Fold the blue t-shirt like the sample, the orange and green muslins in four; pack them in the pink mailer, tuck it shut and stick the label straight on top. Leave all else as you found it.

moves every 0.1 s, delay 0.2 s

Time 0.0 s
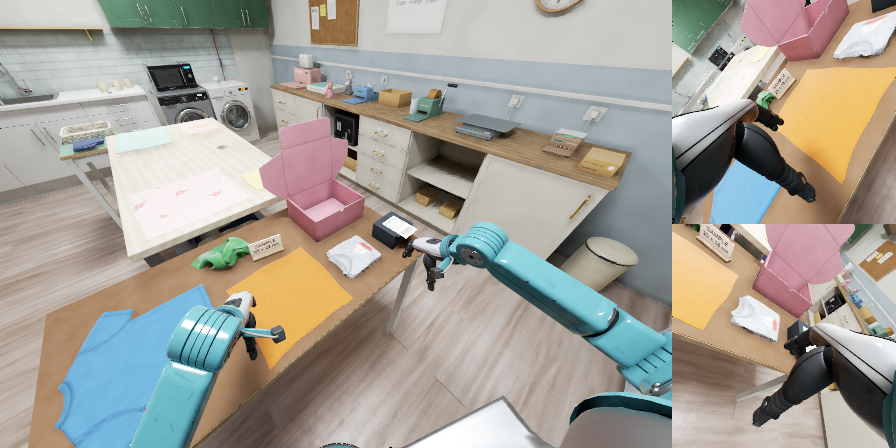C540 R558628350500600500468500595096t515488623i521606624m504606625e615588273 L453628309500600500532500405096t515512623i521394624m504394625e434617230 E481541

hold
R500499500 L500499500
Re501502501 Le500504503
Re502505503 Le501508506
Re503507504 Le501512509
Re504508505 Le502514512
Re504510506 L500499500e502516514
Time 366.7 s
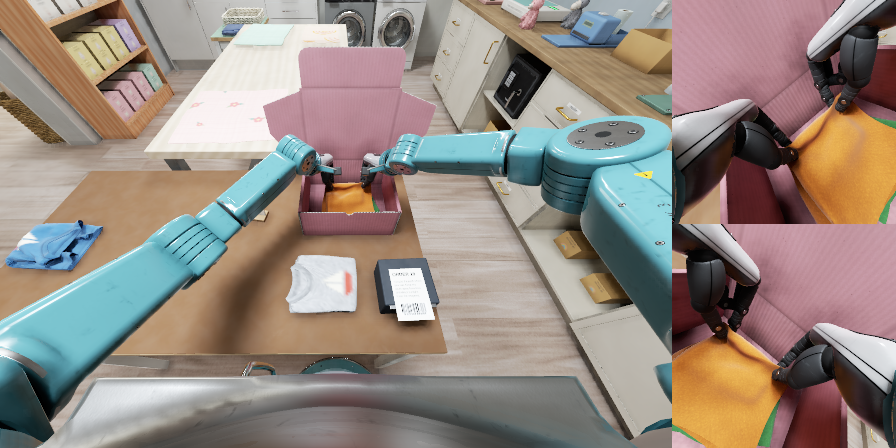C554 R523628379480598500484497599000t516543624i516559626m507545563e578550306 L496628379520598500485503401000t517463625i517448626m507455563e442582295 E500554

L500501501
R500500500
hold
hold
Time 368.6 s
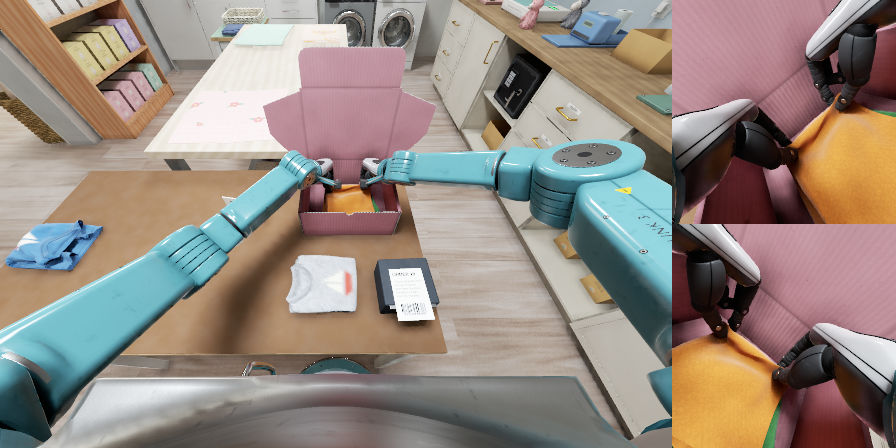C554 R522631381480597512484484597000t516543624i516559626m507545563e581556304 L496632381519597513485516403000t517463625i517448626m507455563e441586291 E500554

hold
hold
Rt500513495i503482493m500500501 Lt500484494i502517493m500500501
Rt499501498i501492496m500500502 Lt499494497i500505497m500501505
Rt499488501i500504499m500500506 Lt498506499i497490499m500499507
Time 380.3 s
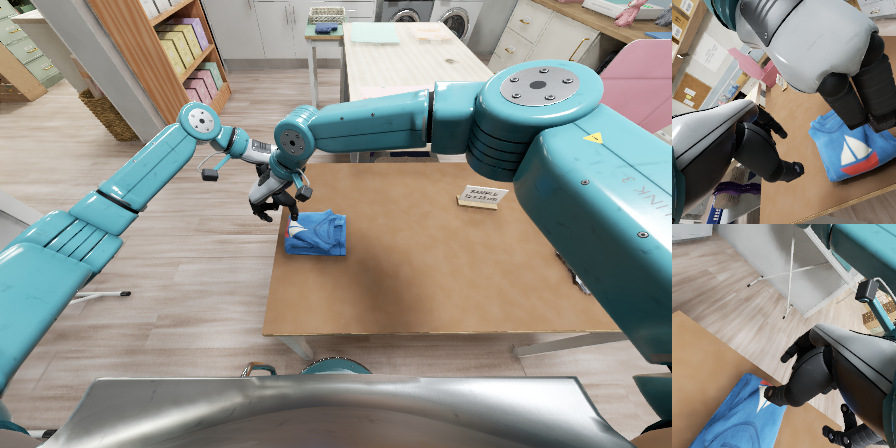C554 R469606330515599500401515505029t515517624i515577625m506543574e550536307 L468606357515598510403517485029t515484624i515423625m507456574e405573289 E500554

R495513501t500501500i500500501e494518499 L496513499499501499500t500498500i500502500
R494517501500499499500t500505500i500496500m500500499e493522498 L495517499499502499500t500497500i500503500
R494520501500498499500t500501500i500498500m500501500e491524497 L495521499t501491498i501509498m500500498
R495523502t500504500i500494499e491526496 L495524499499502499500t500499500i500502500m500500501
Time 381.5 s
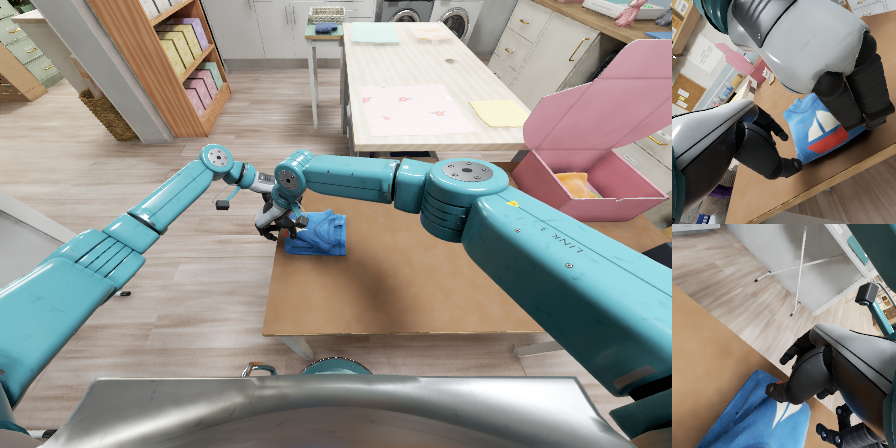C554 R466630331518598500402518501022t515521624i515573625m506543575e543562302 L466631357518598508402519488022t515479625i515428625m507456574e411582287 E500554

R502506500500500500500e501506498 L502505500
hold
hold
hold
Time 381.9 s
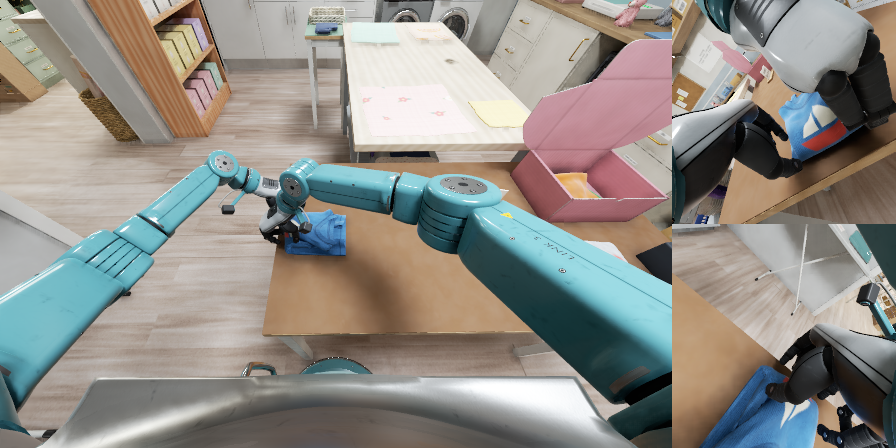C554 R467633331518598500402518501022t515521624i515573625m506543575e544566301 L467633357517598508402518488022t515479625i515428625m507456574e412582287 E500554

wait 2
R500502501 L500502500500502500500
R500503502500499500500 L500504499501503500500
R500504501 L500505498501503500500
R500505501500499500500 L500505498500503500500
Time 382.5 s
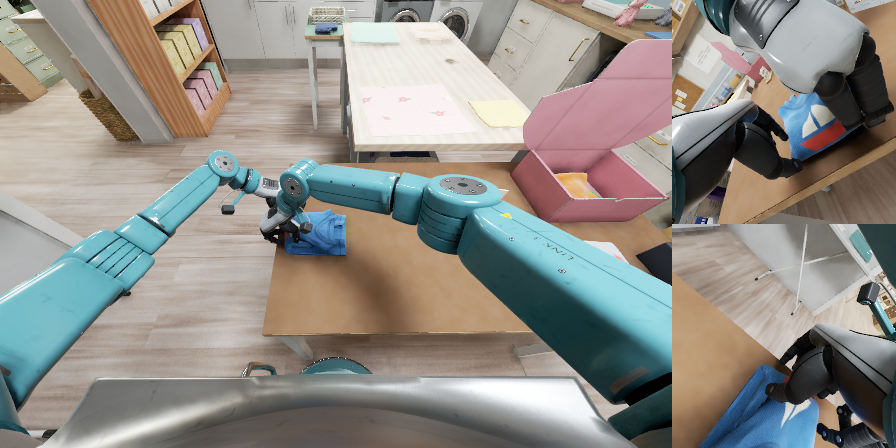C554 R467634331518598500402518501022t515521624i515573625m506543575e543566301 L467634357518598508402518490022t515479625i515428625m507456574e412582287 E500554

R500505502500499500500 L501504498500504500500
R500504502 L501504499501504500500
L501503499
R500501500
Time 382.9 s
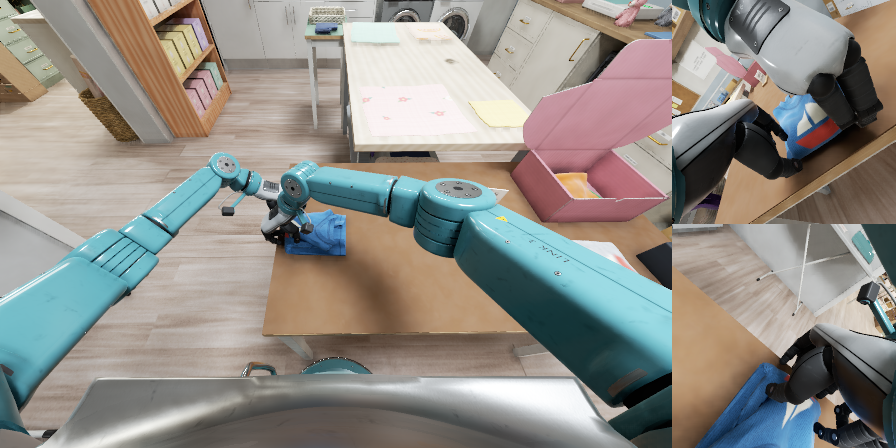C554 R467636332518598500402518499022t515521624i515573625m506543575e542567300 L467636356518598508402519496022t515479625i515428625m507456574e414583288 E500554

hold
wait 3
R500500501
hold
hold
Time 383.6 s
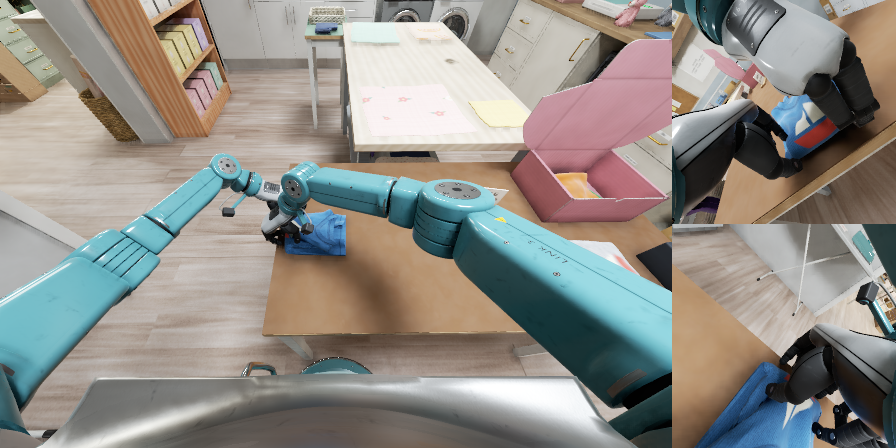C554 R467636332518598501402518499022t515521624i515573625m506543575e542567300 L468636356518598508402518496022t515479625i515428625m507456574e414583288 E500554

hold
R501501500 L500501500
R501505500 L501504500
R501508500 L501507501
R501508500 L501508501
R502507500 L501507501
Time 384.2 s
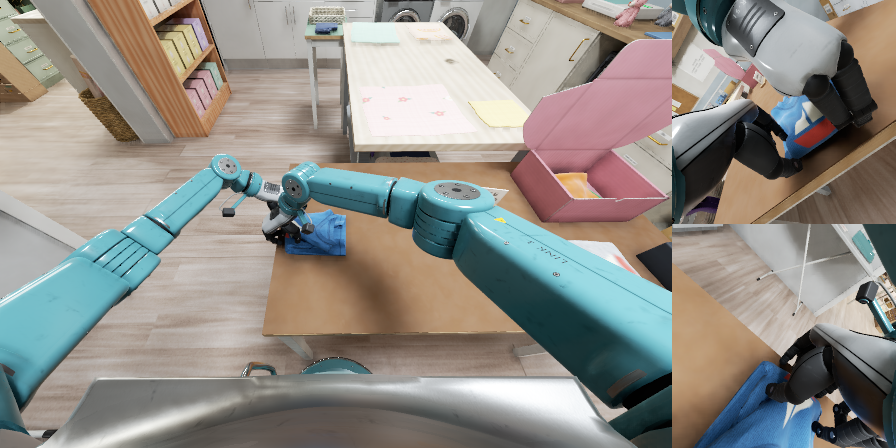C554 R467638332518598500402518499022t515521624i515573625m506543575e541568300 L468638356518598508402518496022t515479625i515428625m507456574e415583288 E500554

R501506500 L501505500
R502506500
L501504499
R502504500499499499500
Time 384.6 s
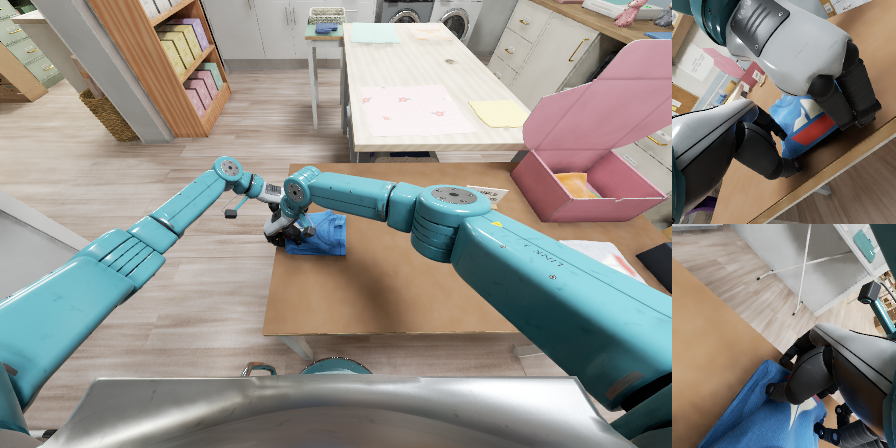C554 R467639333517598501402517499022t515521624i515571625m506543575e541569300 L468639357518598508402518496022t515479625i515428625m507456574e416583289 E500554

L500503500
Rt501501501 L500503500
hold
hold
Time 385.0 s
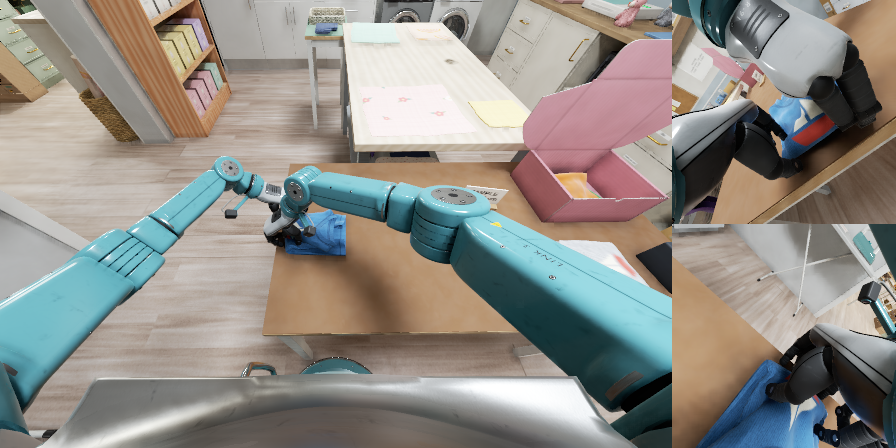C554 R467639332517599500401517498022t515521624i515572625m506543575e541569300 L468639356518598508402518496022t515479625i515428625m507456574e416583289 E500554

Rt500501500i499502501
Lt500500499
hold
Rt500505499i500499500 Lt500496500i500503500
R503504501t500507499i500495500 L502503500i500505500
R504503501 L503502500i500505500
R505503501 L503503500t500496500i500506500
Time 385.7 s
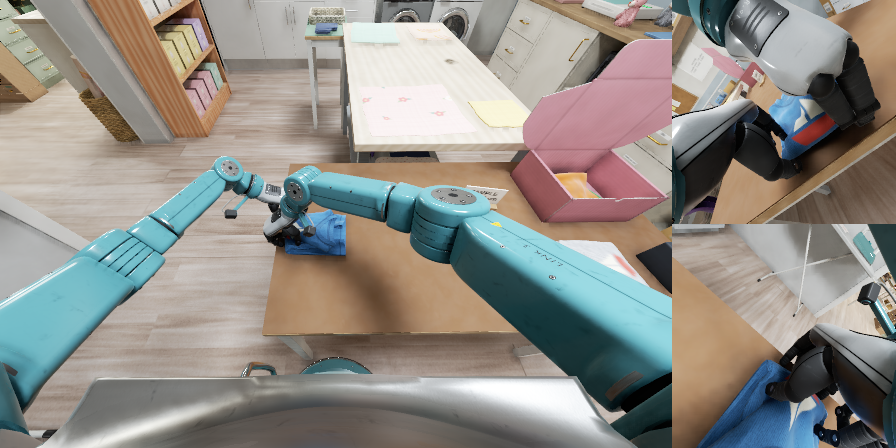C554 R467639332517599500401517498019t515523625i515571625m506543575e541569300 L468639356518598508402518496021t515478624i515429625m507456574e416583289 E500554

R505503501t500504500i501495500 L503503500t500495500i500506500
R504503500i501495500 L503502499i500506500
R504503500t500503500i501495500 L503502499t500496500i500506500
R505503501t500504500i500494500 L503503500t500495500i501507500
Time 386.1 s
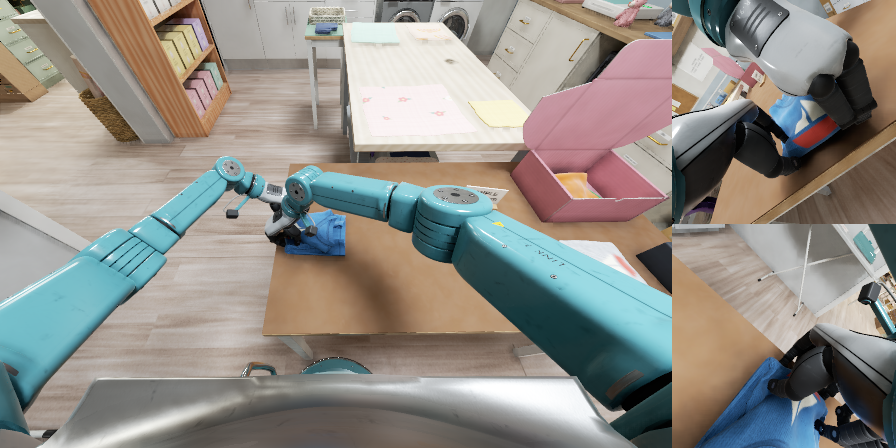C554 R468639332517598500402517498011t515529624i515567626m506543575e542569300 L469639356518598508402518496013t515474624i515435626m507456574e416583289 E500554

R505503501i500494500 L503503500t500495500i501507500
R505503501t500504500i500494500 L503503500t500495500i501508500
R505503501t500504500i501492499 L503503500t500494499i501508499
R505503500t500505500i501492499 L503503500t500494500i501509499
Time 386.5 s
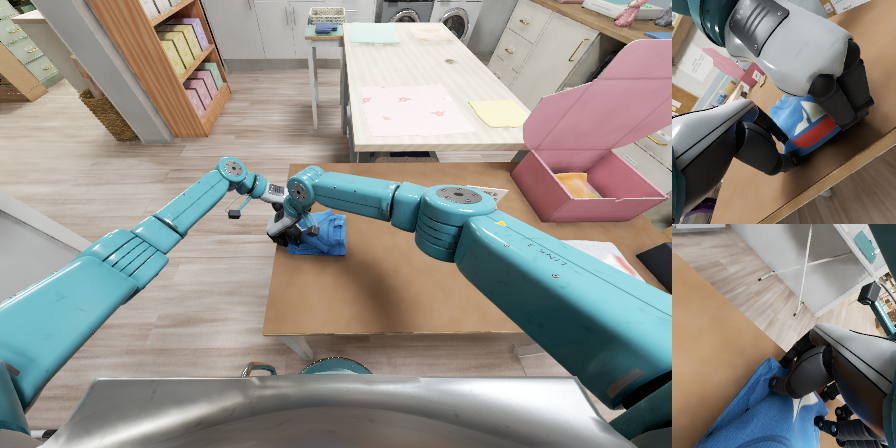C554 R469639332518598500402518498006t515532624i515561626m506543575e544569300 L470639357518598509402519496006t515469625i516441627m507456574e417584289 E500554

R504503500t500504500i501492499 Lt500494500i501509498
Rt500505500i501493499 L501503499t500494500i500503499
Rt500505500i500497499 Lt500496499i500504499
Rt500502499i501495498 Lt501487496i502512496m500500499
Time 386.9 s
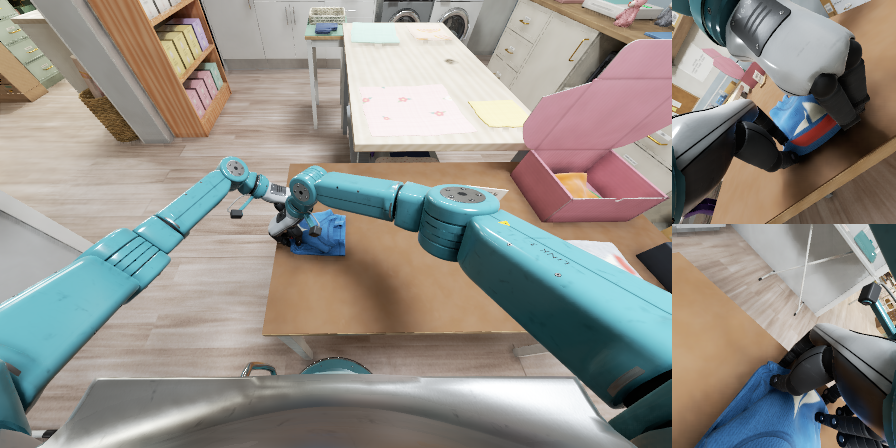C554 R470639332518598500402518498001t515535625i516558627m506543575e545569300 L471639357519598509402519496001t515467625i516446626m507456574e417584289 E500554

Rt501511497i502486496m500500498 L500504500t502480493i504521492m500500497
Rt502519493i504477492m500500497 Lt503474490i505526488
Rt503524491i505474489m500500497 Lm500500497
Ri505475489m500500497 Lm500500497
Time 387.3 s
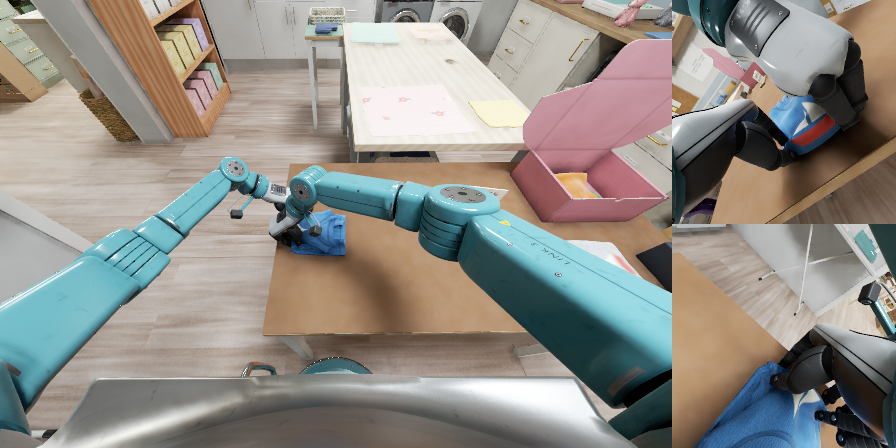C554 R470639332518598500402518498000t515536625i516556626m506543574e545569300 L471639357518598508402519496000t515465625i516447626m507456572e418584289 E500554

Rm500500497 Lm500500497
Rt502524490m500500497 Lm500500497
Rm500500497 Lm500500497
Rm500500497 Lm500500497
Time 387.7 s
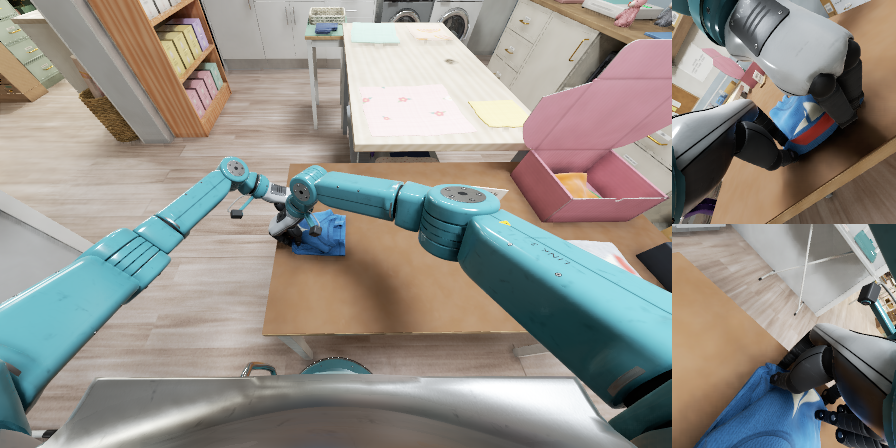C554 R470639332518598500402518498000t515536625i516554626m506544570e545569300 L471639357518598508402519496000t515465625i516448626m507456568e418584289 E500554

Ri505475489m500500497 L500503499m500500497
Rm500500497 Lm500500497
Rm500500497 Lm500499498
hold
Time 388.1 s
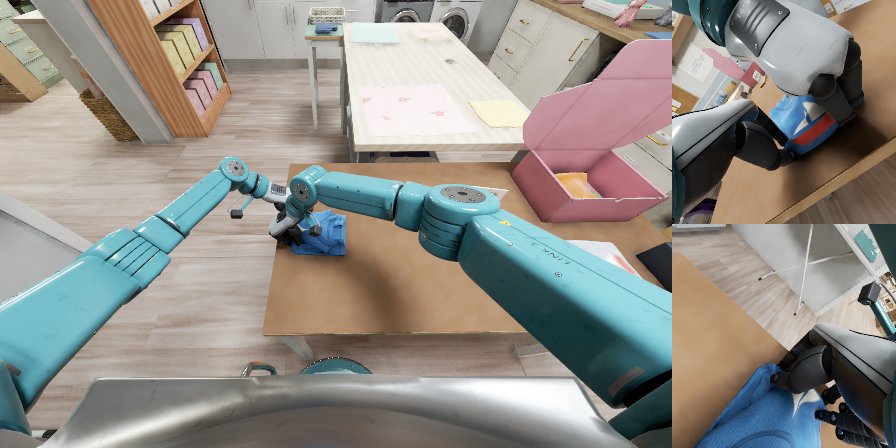C554 R470639332518598500402518498000t515537625i516554626m506544566e545569300 L471639357518598509402519496000t515465625i516448626m507456565e417584289 E500554

Rm500501498 Lm500499499
hold
R502503500m500501499 L500503500
R502501500 L501501500
R503499500500500501500 L501498500499500501500
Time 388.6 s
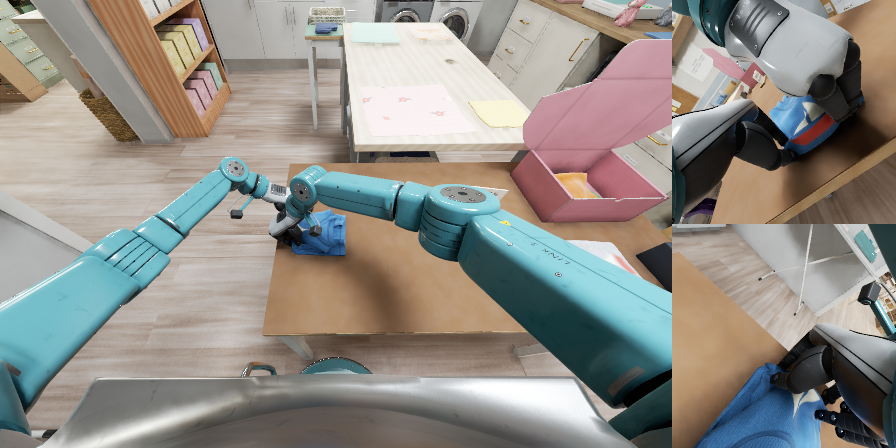C554 R470639332518598500402518498000t515537625i516554626m506545563e545569300 L471639357518598508402519496000t515465625i516448626m507455563e418584289 E500554

R504495500 L501495500500500502500
R504491501500501502500 L502491500500500503500
R503488500500500503500 L503488500500500503500
R503487500500500503500 L502487500500500503500
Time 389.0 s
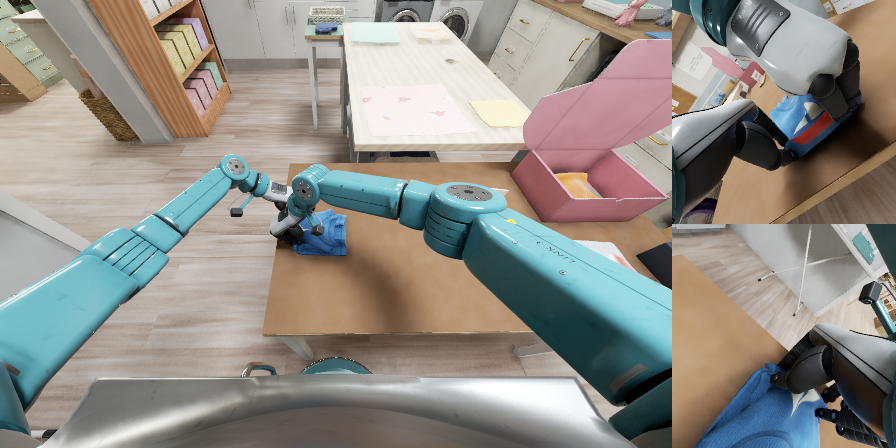C554 R472637332516599500401516499000t515537625i516554626m506545563e548568301 L472637356516598508401516495000t516465625i516448626m507455563e417583289 E500554

R503488500 L502488500500500502500
R503490500499500502500 L502489500500500502500
R502492500 L502492500
R501494500 L501495500
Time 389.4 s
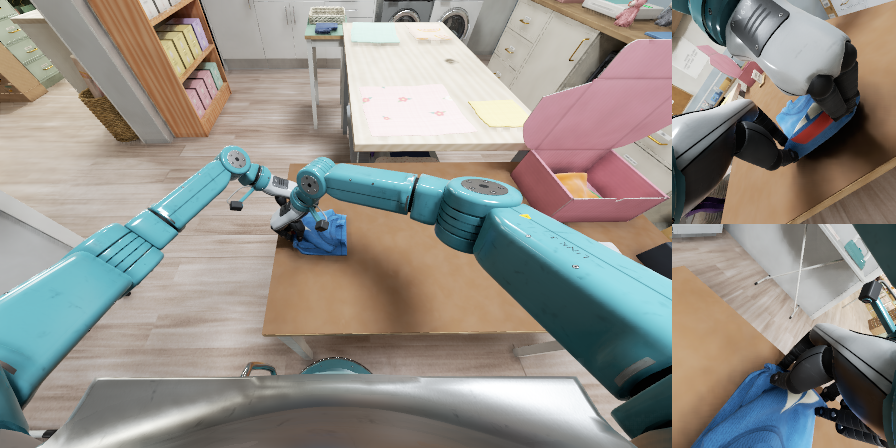C554 R473632332513599500401513499000t515537625i516554626m506545563e552567302 L473632356512599508401513495000t516465625i517448626m507455563e415581290 E500554

L501498500
L500499500
hold
hold
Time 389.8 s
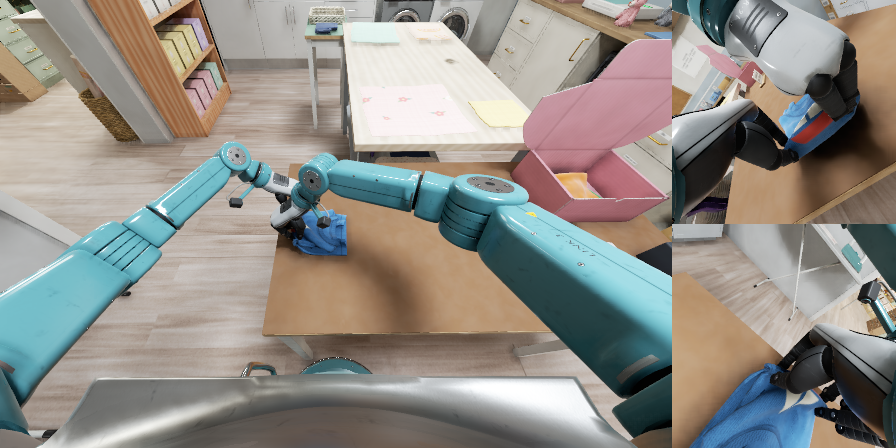C554 R473630332512599500401512499000t515537625i516554626m506545563e553567303 L473630356512599508401512495000t516465625i517448626m507455563e415581290 E500554

hold
R502497500 L502497500500500501500
R504493500500501501500 L504493500500499501500
R507487500501501502500 L506487500500499501500
R509484500501501502500 L508484500500498501500
R512481500500501502500 L511480500501498502500
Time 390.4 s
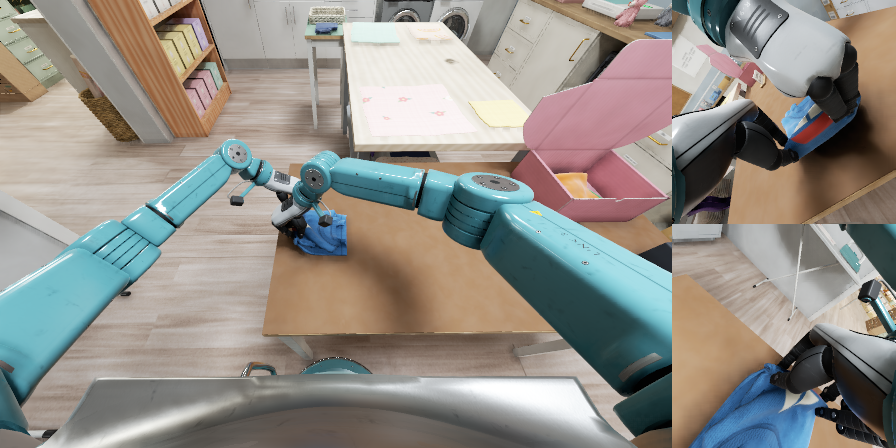C554 R475626332510599501401510500000t515537625i516554626m506545563e556566303 L475626356510599508401511494000t516465625i517448626m507455563e415580291 E500554

R514479500500501502500 L513479500501499502500
R515478500e521488503 L514478501501499502500
R515479500500500502500e520488503 L515479500
R516479500499500502500 L516479500501500502500
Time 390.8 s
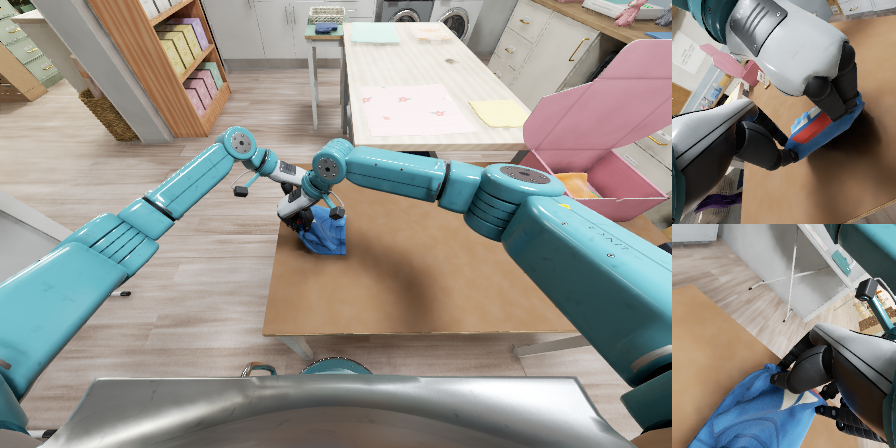C554 R480619332508600501400508501000t515537625i516554626m506545563e565562305 L479619356508599510401508492000t515465625i517448626m507455563e415577293 E500554

R517480500 L518480500
R518480501500500501500 L519480501501500502500
R518480501500500502500 L519480501
R519480501 L519480502501500501500
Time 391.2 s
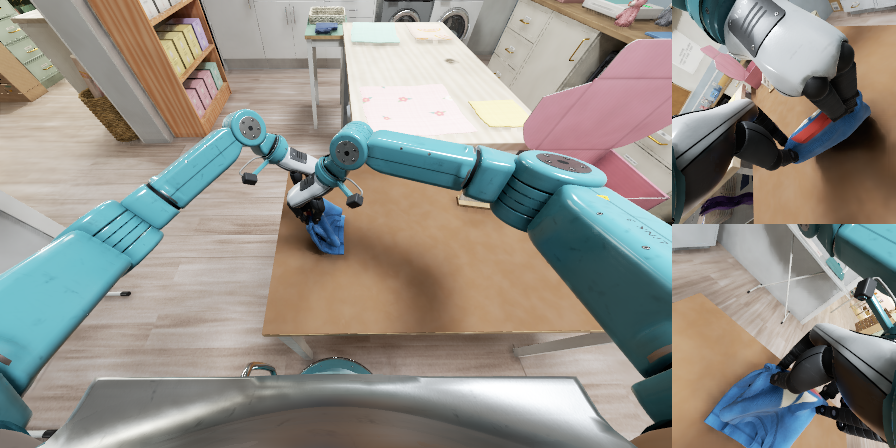C554 R488609332505600501400505501000t515537625i516554626m506545563e573558305 L488609357505599511400506492000t516466625i517448626m507455563e419573296 E500554

R518480502499500501500 L518480502501500502500
R518481502499500502500 L518480501501499502500
R518481502500500502500 L518480502
R518480503500500502500 L519480503501498501500
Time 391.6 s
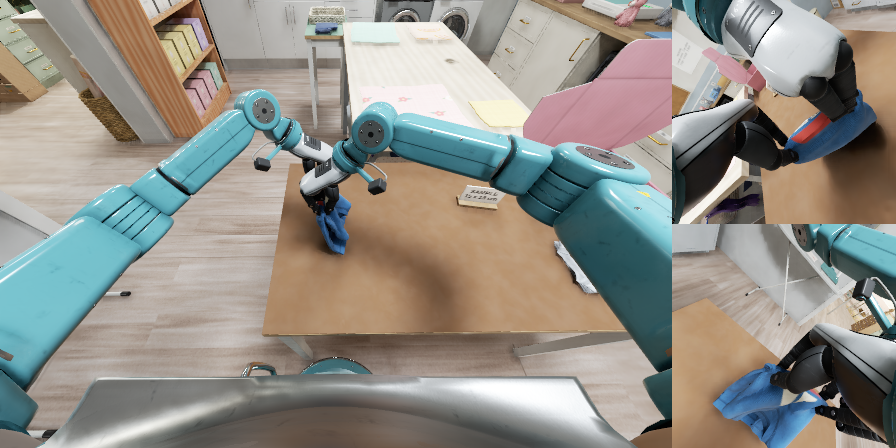C554 R496600333502600500400502501000t515537625i516554626m507545563e581555304 L495600357502599512400503491000t515466625i517448626m507455563e424569300 E500554

R517479504 L518480504501498501500e513484508
R517480504500500501500 L516480504501497501500
R516480504500500501500 L515480504502497501500
R515480505 L514480505502497501500
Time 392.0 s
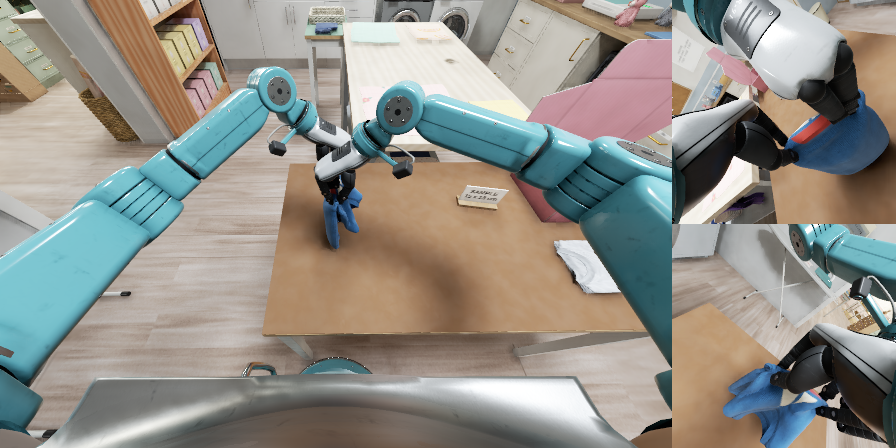C554 R503592335500600501400500501000t515537625i516554626m507545563e588552302 L502592359500599514401502488000t515466625i517448626m507455563e430563303 E500554

R514479506499499500500 L512479506502497501500
R513478507499498500500 L511478506502497500500
R513478507500497500500e504487500 L510478507502497500500
R512478508500496500500e502486501 L510478508501496500500
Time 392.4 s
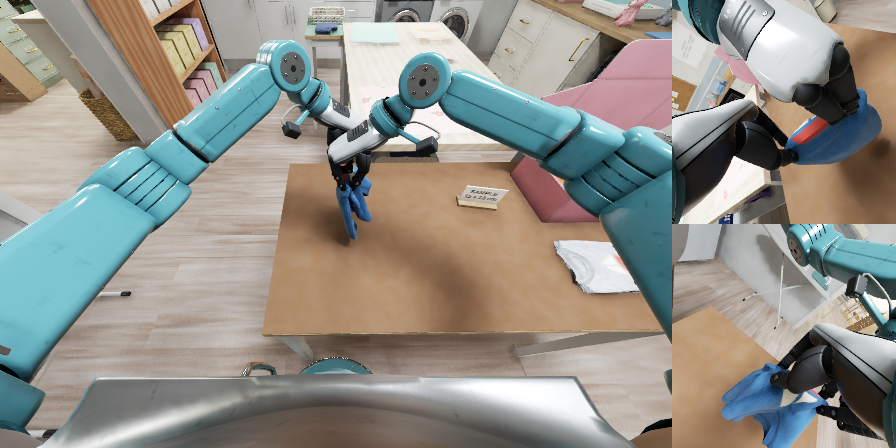C554 R509583337500600500400500499000t516537625i516554626m507545563e591548302 L508583362499599517401502484000t515466625i517448626m507455563e435557305 E500554

R512479509500495500500 L509478508501496500500
R510480509500495500500 L507480508502496500500
R508482508500496499500 L505482508502496500500
R505486506500497499500 L503486506
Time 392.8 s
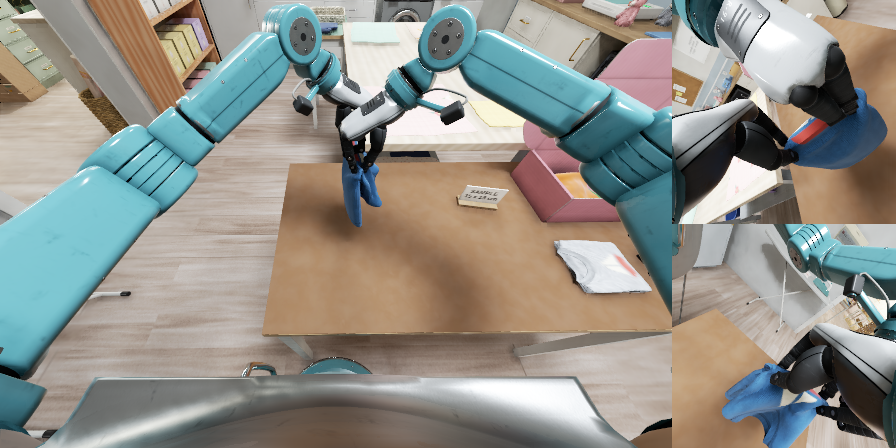C554 R513574341499600500400499493000t516537625i516554626m507545563e591543302 L511574365498598518402502478000t515466625i517448626m507455563e439551307 E500554

R504491504500497500500 L502491504501499500500
R502495502 L501496502501499500500
hold
L500500500
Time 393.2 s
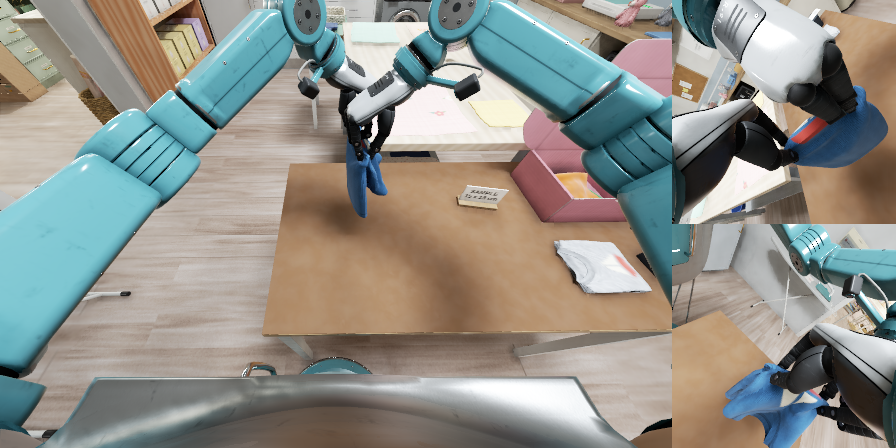C554 R515570342500600500401500489000t516537625i516554626m506545563e590541303 L512571367497598519403502476000t515466625i517448626m507455563e442548307 E500554

hold
L500500500
hold
hold
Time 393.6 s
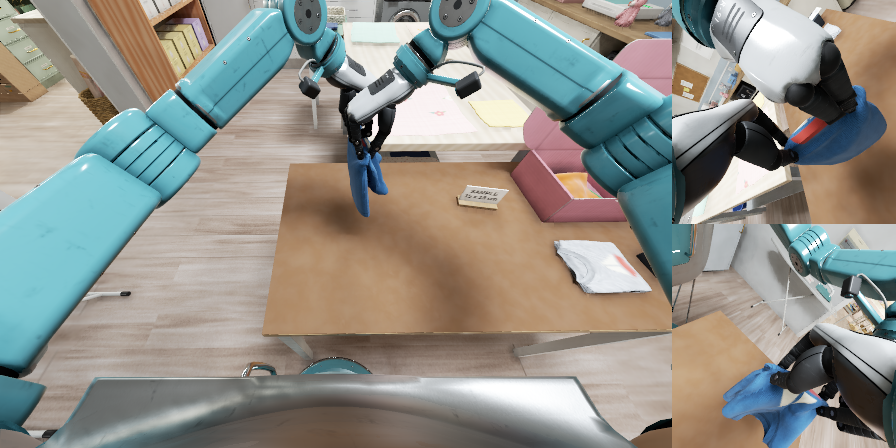C554 R515570342500600500401500490000t516537625i516554626m507545563e590541303 L512571367497598520403502476000t515466625i517448626m507455563e442548307 E500554

hold
hold
hold
hold
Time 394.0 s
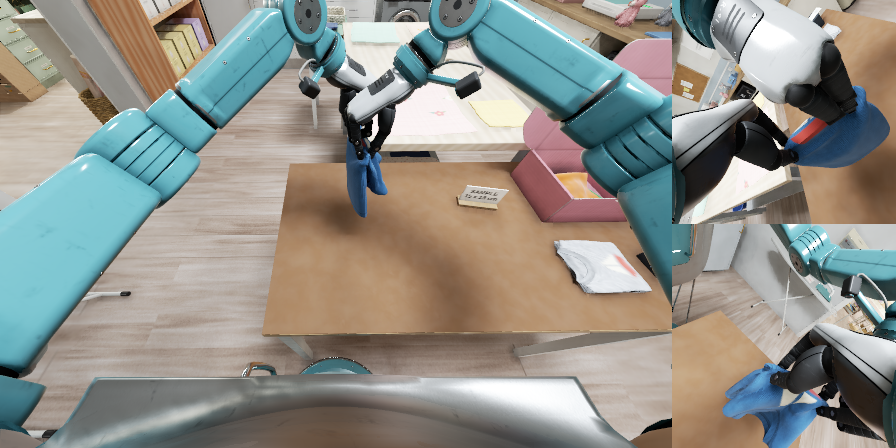C554 R515571342500600500401500490000t516537625i516554626m507545563e590541303 L512570367497598520403502476000t515466625i517448626m507455563e442548307 E500554

hold
hold
hold
hold
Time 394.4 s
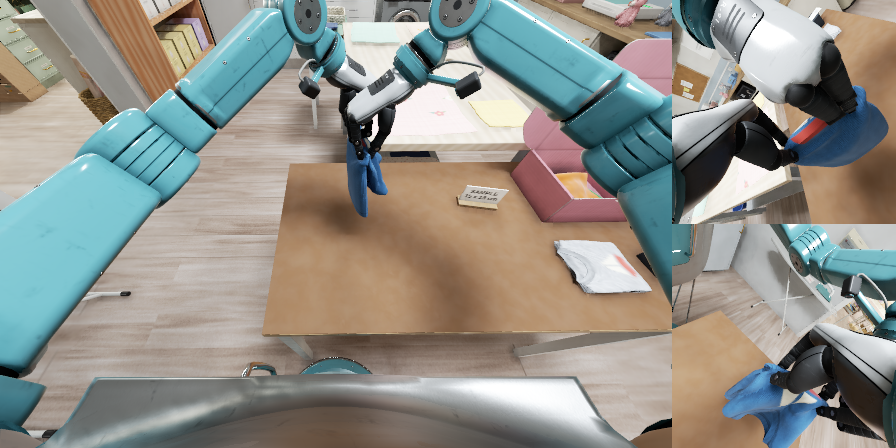C554 R515571342500600500401500490000t516537625i516554626m506545563e590541303 L512571367497598520403502476000t515466625i517448626m507455563e441548307 E500554

hold
hold
hold
R500495500 L500495500
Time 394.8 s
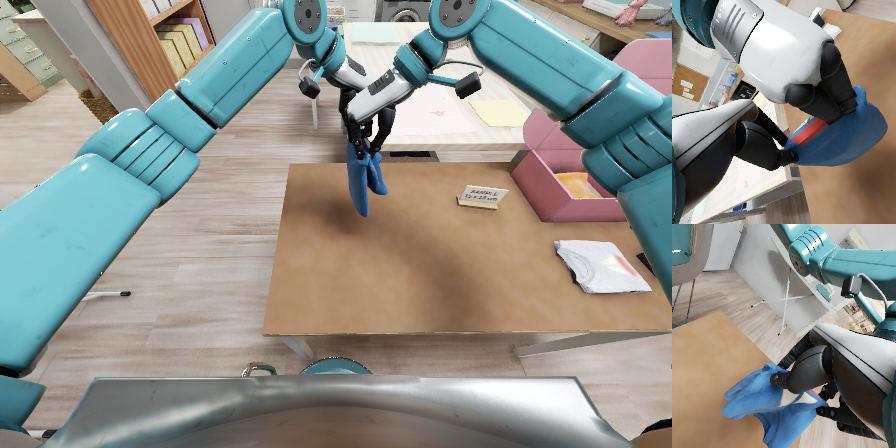C554 R515571342500600500401500490000t516537625i516554626m506545563e590541303 L512571367497598520403502476000t515466625i517448626m507455563e441548307 E500554

R500490500 L500490500
R499487500 L500487500
R499488500 L500487499
R499488501 L500488499
